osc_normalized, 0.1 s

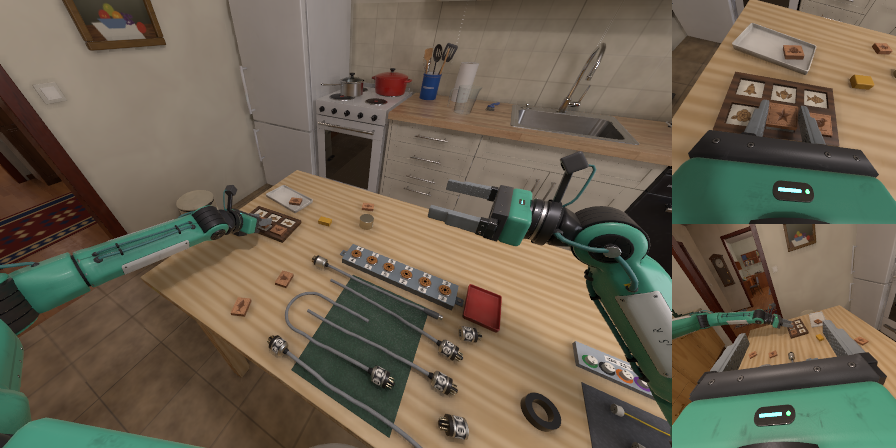R 524 -135 325, 44 89 -7, 89 -45 -8, 110. L 743 347 46, 79 -27 -54, -33 -94 -1, 44. Camera 139 12 572, 76 10 -65, 13 -99 0

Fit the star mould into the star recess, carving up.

[0.000, 0.000, 0.000, 0.000, 0.000, 0.000, -1.00, -0.001, 0.002, -0.022, 0.000, 0.000, 0.000, 0.31]
